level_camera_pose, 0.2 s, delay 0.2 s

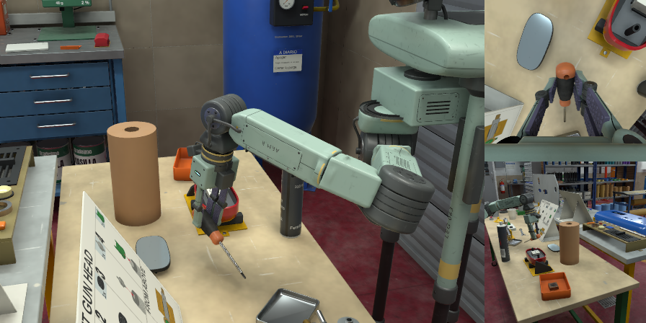R -74 575 1047, -17 98 12, 76 5 65, 30. Base. Camera 690, 0 39 92, 100 -1 0
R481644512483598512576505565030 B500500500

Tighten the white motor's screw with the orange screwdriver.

R481633514476590535587504550000
